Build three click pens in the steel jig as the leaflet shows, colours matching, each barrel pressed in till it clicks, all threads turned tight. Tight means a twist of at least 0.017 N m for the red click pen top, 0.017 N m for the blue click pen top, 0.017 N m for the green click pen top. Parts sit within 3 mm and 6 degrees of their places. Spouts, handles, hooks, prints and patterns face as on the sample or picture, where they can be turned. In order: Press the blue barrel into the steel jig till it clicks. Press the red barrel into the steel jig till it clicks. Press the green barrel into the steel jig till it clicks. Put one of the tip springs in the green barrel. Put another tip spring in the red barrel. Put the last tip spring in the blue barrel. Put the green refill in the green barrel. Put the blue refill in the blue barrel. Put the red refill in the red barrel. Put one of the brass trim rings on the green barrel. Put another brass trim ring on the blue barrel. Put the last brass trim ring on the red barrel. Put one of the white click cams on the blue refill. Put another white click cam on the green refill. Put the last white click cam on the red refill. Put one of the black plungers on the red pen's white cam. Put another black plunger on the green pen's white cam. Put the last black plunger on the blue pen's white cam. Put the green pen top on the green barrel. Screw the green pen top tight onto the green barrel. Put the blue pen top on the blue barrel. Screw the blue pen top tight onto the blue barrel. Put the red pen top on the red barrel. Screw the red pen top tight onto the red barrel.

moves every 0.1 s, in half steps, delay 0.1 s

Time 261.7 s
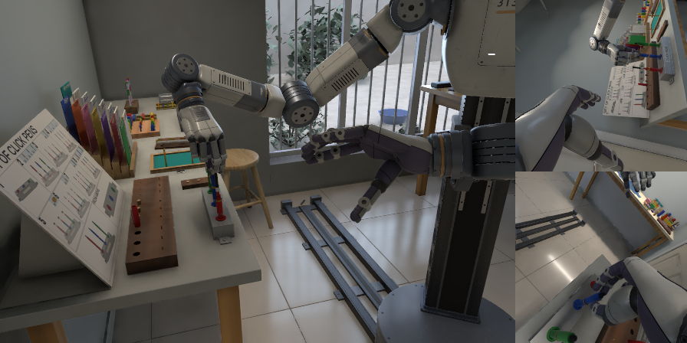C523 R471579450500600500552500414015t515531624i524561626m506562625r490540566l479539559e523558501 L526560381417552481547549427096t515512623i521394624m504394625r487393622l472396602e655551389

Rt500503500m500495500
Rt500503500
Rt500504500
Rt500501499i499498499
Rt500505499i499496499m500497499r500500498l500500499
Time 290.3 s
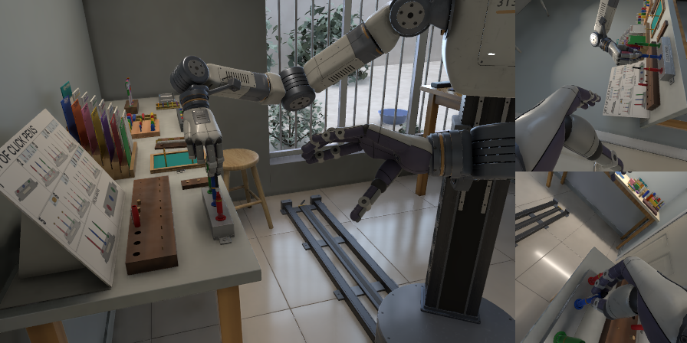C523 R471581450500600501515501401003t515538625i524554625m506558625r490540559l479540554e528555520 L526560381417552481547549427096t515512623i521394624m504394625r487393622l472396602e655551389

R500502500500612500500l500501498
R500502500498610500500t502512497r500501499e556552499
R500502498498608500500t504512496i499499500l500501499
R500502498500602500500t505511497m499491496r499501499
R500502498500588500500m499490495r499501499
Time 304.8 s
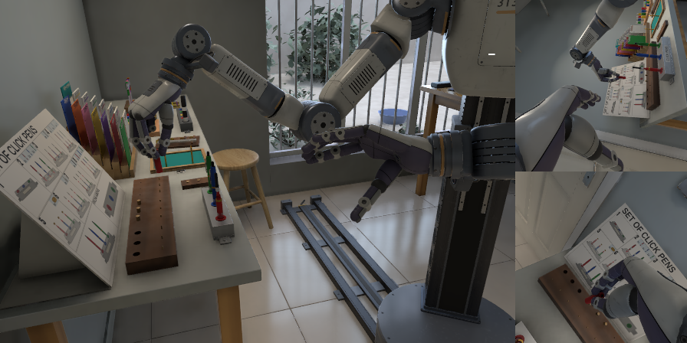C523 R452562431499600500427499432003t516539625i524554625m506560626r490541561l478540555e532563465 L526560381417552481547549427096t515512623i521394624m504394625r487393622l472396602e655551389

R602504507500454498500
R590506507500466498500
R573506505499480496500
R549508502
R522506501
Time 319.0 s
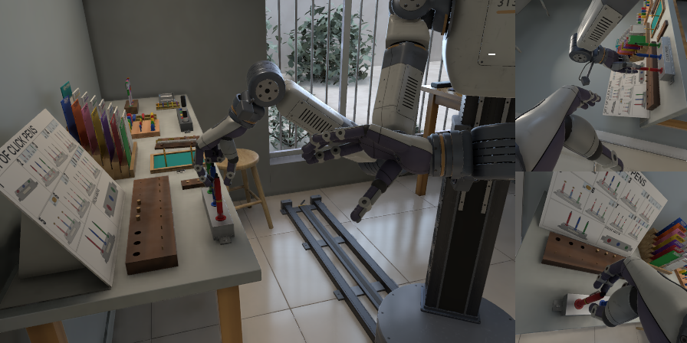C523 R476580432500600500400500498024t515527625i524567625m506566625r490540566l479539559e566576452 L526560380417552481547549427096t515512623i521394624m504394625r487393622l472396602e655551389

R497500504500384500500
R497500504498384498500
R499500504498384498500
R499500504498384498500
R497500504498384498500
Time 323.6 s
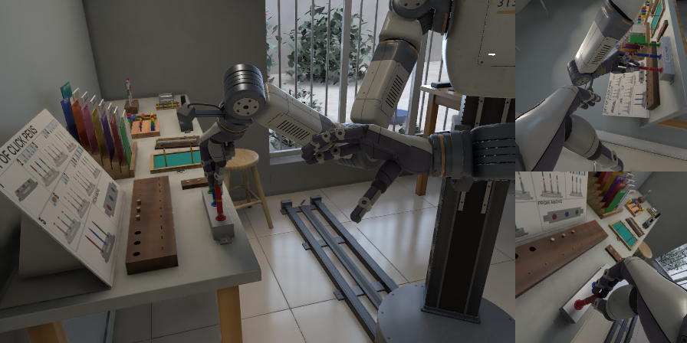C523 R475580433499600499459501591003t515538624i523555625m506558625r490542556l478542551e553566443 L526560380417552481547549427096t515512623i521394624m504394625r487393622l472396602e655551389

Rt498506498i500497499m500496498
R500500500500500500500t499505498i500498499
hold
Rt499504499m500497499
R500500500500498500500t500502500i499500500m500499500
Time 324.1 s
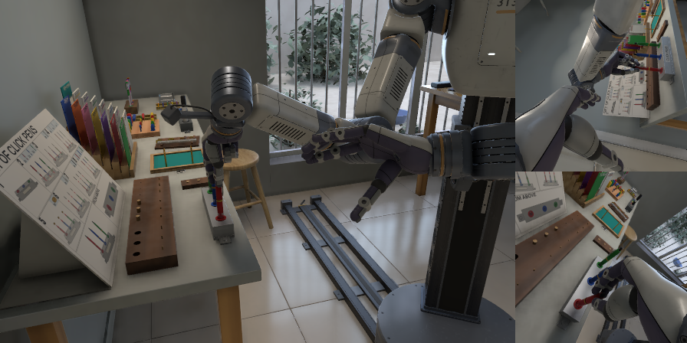C523 R475580433500600500467500594004t515537624i523555625m506558625r490543556l478542551e553564442 L526560381417552481547549427096t515512623i521394624m504394625r487393622l472396602e655551389

R500500500500496500500t500499500i500501500m500501500
R500500500500492500500t500497500i500504500m500503500
R500500500500488500500t500496500i500505500m500505500
R500500500500480500500t500492500i500511500m500509500r500498504l501498502
R500500500500466500500i500508500m500506500r500499504l501497503
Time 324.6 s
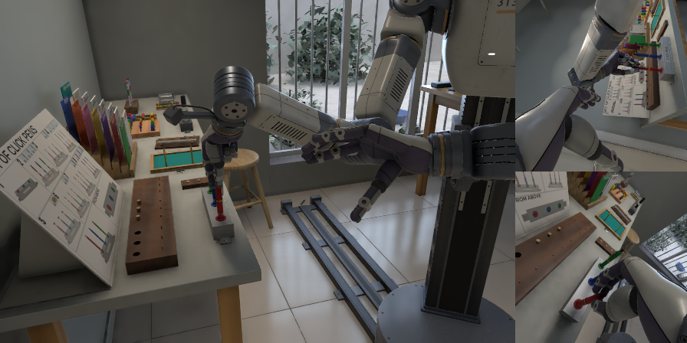C523 R475580433500600500461500592012t514534624i523559625m506562625r490543556l478542551e554566443 L526560381417552481547549427096t515512623i521394624m504394625r487393622l472396602e655551389

R500502500500434500500m501503500r500498507l500498506
R500500500500404500500l500499504
R502500502500386500500r500500504
R502500502500384500500r500500502l500500502e513546585
R500500502500384500500r500500502
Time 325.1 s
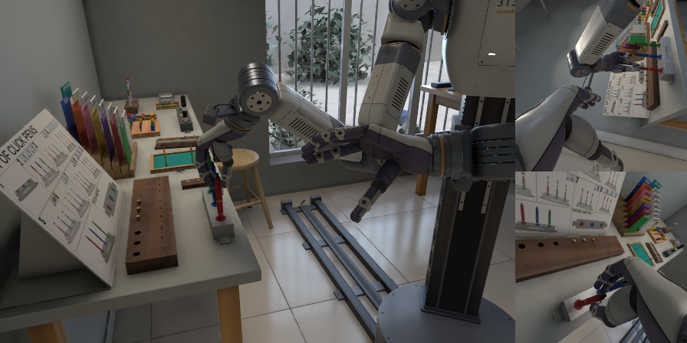C523 R475580432500600500410500544023t515528624i523566625m507566625r490541564l478539557e559577458 L526560381417552481547549427096t515512623i521394624m504394625r487393622l472396602e655551389

R500500502500384500500r500500502
R500500502498382500500l501500502
R500500502498382500500r500500501
R498498502498382498500
R498500502500384498500
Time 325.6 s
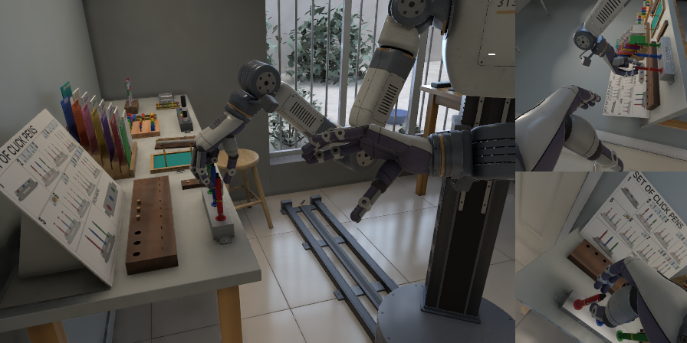C523 R476580433499600501415500447023t515528624i523566625m507566625r490541566l479539560e552580479 L526560381417552481547549427096t515512623i521394624m504394625r487393622l472396602e655551389

R498500502498396498500
R498500502498412498500
R498498502498446498500
hold
hold
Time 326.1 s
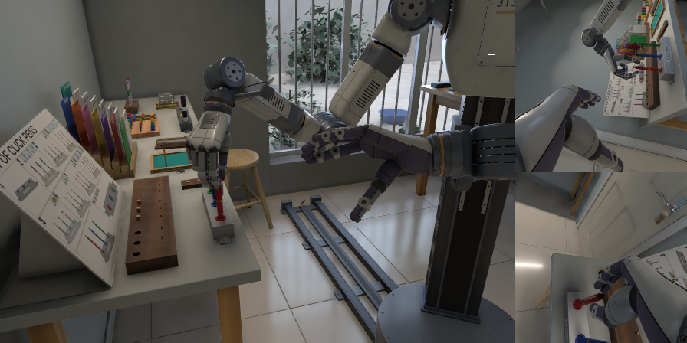C523 R475580433500600500471500404023t515528624i523566625m507566625r490541566l479539560e541574487 L526560381417552481547549427096t515512623i521394624m504394625r487393622l472396602e655551389

hold
Rt500505500i500497500m500495500
R500502500
Rm500495500
Rt500504500i500497500m500495500
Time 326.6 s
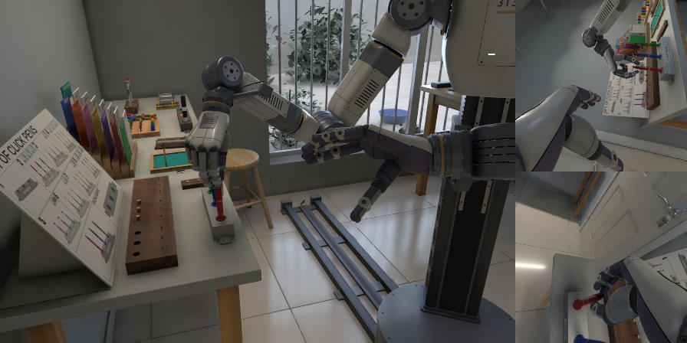C523 R475580433500600500471500404015t515532624i523563625m507562625r490541566l479539560e541574487 L526560381417552481547549427096t515512623i521394624m504394625r487393622l472396602e655551389

Rt500504500m500495500
Rt500504500i500497501
Rt500499500i500497501
Ri500496500
Rt501503499i500499499
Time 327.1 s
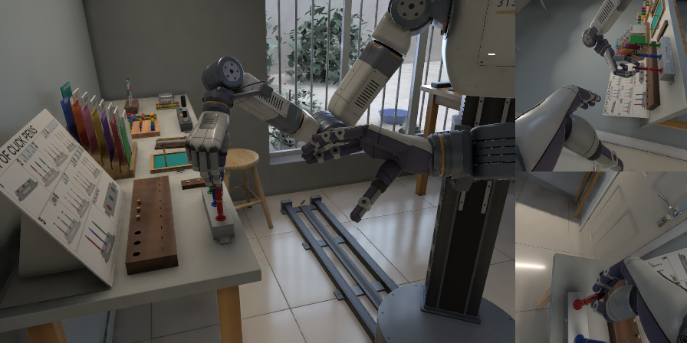C523 R475580433500600500471500404009t515534624i523559626m507557625r490541566l479539560e541574487 L526560381417552481547549427096t515512623i521394624m504394625r487393622l472396602e655551389

Rt501508498i500498499m499497499r500500498l500500498
Rt501509498r500500497
Rt500505499i500499500l501500497
R500500500500512500500m500497499r500500497l501500497
R500500500500532500500t500505498r500500497
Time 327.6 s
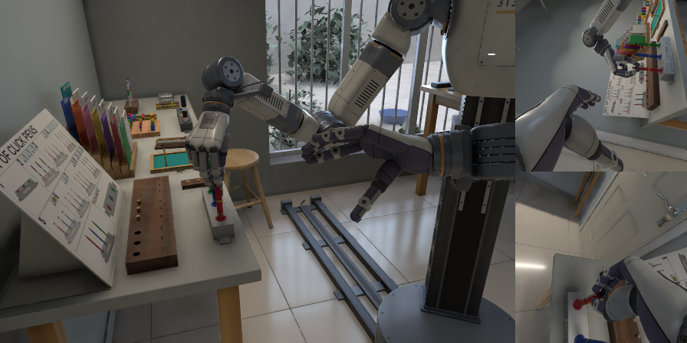C523 R475580433500600500471500404005t515537624i524558625m506557625r490540563l479539557e541574487 L526560381417552481547549427096t515512623i521394624m504394625r487393622l472396602e655551389

R502500500500560500500t500506498i499498499m500497498r500500497l500500498
R502500498500588500500i499497499r500500497l500500498e553528461
R502500498502606500500t500507498m500496498l500501498
R501500496502612500500t500508498i500496499r500501497l500501498
R500500498502612502500t500509497m500495498l500501498
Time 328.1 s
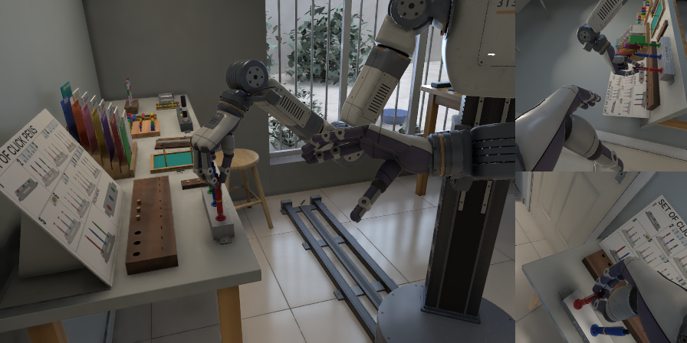C523 R475580433501600500413501451004t515537624i523558625m506556624r491541559l479540553e553580477 L526560381417552481547549427096t515512623i521394624m504394625r487393622l472396602e655551389

R500500498500612502500
R500500498500612500500t501509497i499496498r499501498l500501499
R499500496502614500500i499495498m500496499l500501499
R499500496502614500500
R499500496502612500500
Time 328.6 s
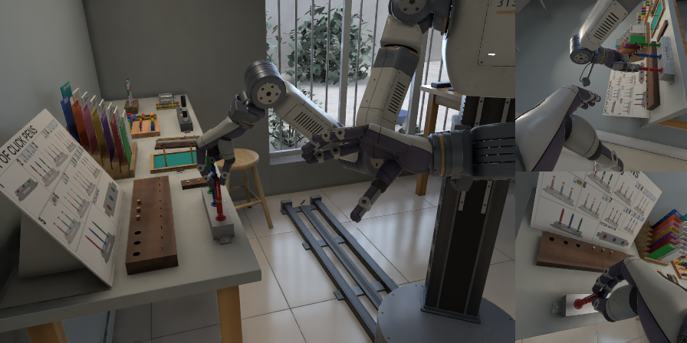C523 R475580433500600499407501536003t515538624i524558625m506555625r490542556l478541551e559578461 L526560381417552481547549427096t515512623i521394624m504394625r487393622l472396602e655551389

R498500498502612500500
R498500500502612500500
R498500500502614500500e465420418
R498500500500614498500e469396403
R500500498500606498500e472382405
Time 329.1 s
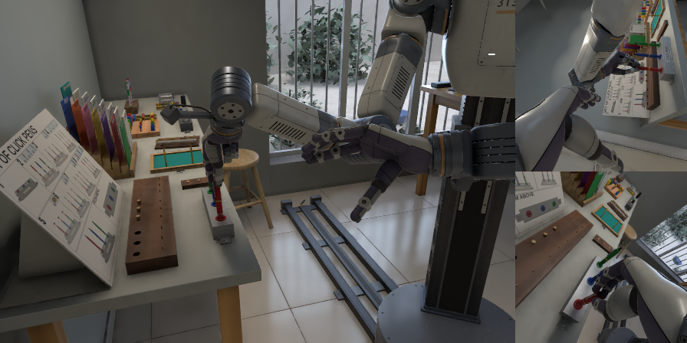C523 R475580433500600499487501599003t515538624i524558625m506555625r490542556l478541551e552558435 L526560381417552480547549427096t515512623i521394624m504394625r487393622l472396602e655551389

R502500498502594500500e466382424
R502500498502566500500e468414458
R500500498500534500500
R498500500500510500500
hold
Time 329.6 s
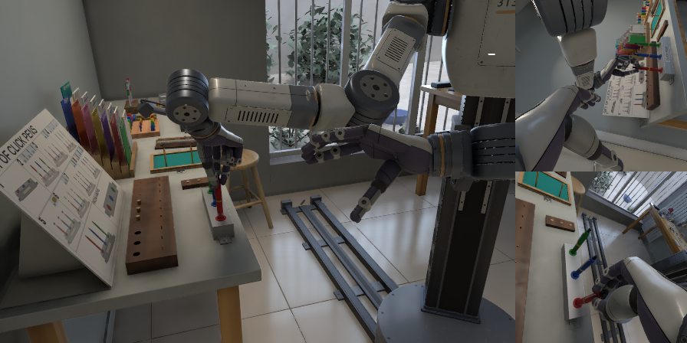C523 R475580432500600500536500593003t515538624i524558625m506555625r490542556l478541551e547541424 L526560381417552481547549427096t515512623i521394624m504394625r487393622l472396602e655551389

hold
R500500500500496500500t501507498i499496499m500497499r500501500e505496495
R500500502500494500500t500502500i500499500m500499500e509492491
R500500500500492500500t500499500i500501500m500501500r500499500e511492489
R500500500500490500500t500497500i500503500m500503500r500499500e513496490
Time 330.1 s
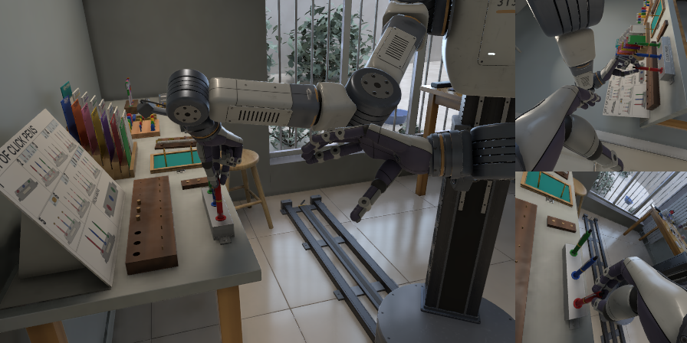C523 R475580433500600500532500595005t515537624i524558625m506555625r490542556l478541551e548540423 L526560381417552481547549427096t515512623i521394624m504394625r487393622l472396602e655551389

R500500500500480500500t500495500i500505500m500505500e520498485
R500500500500466500500t500492500i500509500m500511500r500500503l500500503e536500481
R500500500500434500500i500506500m500512500r500499504l500499503e559534490
R500500500500404502500i500502500m500506500r500499507l500499504e571588521
R502502502500386502500m500501500l501499504e566628562
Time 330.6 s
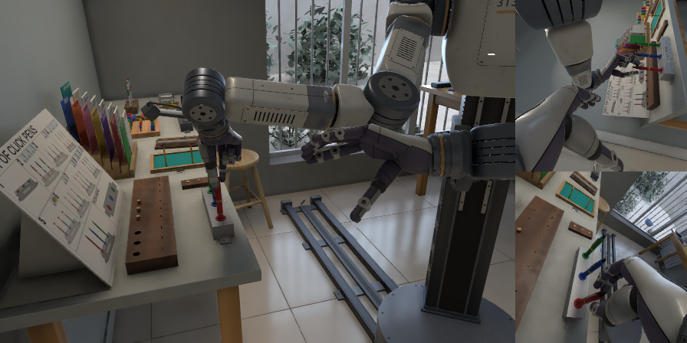C523 R475580433500600499499501600023t515529624i524567625m506567625r490541560l478541554e555541420 L526560380417552481547549427096t515512623i521394624m504394625r487393622l472396602e655551389

R502500500500380500500m500498500r500500504l500500503e546632593
R502500500500378500500r500500502l500500502e529614603
R502500500500380500500r500500502l500500502e519590598
R502500500500380500500
R500500500500380500500e502550578
